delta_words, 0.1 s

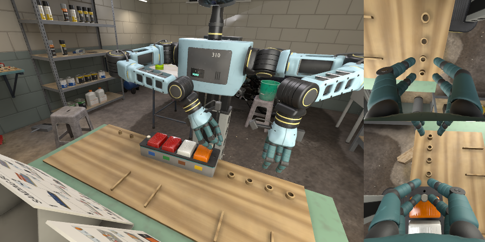R 129 339 495, 57 79 -23, -37 0 -93, 11, tips 18 -13 131, 19 13 131, -19 14 131, -19 -14 131. L 291 345 408, 0 100 0, 38 0 92, 34, tips 19 25 131, 19 -25 131, -19 -25 131, -19 25 131. Base. Camera 464, 2 47 89, 100 -4 0

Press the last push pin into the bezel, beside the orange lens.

R right 1 down 3 near 2 tipaway 0 open 1t500500500i500500500m500491496r500510497 L left 1 open 1t500500500i500500500m500499500r500500500 B500500500
